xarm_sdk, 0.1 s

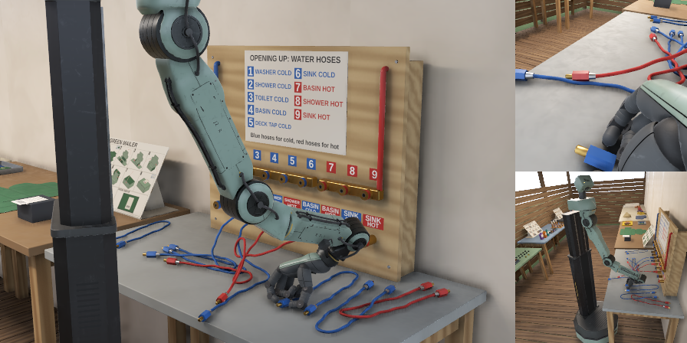R 366 161 -1, -41 -28 -87, -57 82 0, 18, tips 22 30 129, 23 83 130, 7 52 89, -14 48 79. Base. Camera -115 -1353 683, 26 95 -20, 96 -26 -1
arm.set_servo_cartesian([366.0, 161.2, -1.4, 180.0, -29.6, -145.3])
arm.set_gripper_position(135)
arm.move_thumb(22.3, 30.0, 128.7)
arm.move_index(23.0, 82.6, 130.1)
arm.move_middle(7.4, 52.3, 88.6)
arm.move_ring(-13.5, 48.5, 79.3)
base.move(0.0, 0.0, 0.0)

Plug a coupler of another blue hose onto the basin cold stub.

arm.set_servo_cartesian([365.7, 161.0, -2.0, 179.9, -29.7, -145.3])
arm.set_gripper_position(145)
arm.move_thumb(22.4, 29.6, 129.3)
arm.move_index(23.1, 82.9, 130.5)
arm.move_middle(7.5, 52.2, 90.8)
